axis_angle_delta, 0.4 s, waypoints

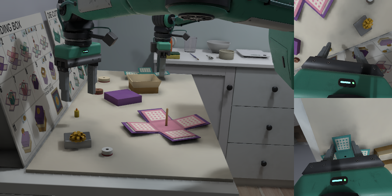R 507 -336 879, 1 1 -100, -25 97 0, 54. L 664 242 945, 0 0 -100, 50 87 0, 77. Camera 398 1105 1213, 10 -95 -30, -99 -12 4

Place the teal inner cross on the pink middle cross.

right position: -1.0 4.1 5.4; rotation: 0.02 0.08 1.00 1.5; gripper: 5.3
left position: 0.0 0.0 0.0
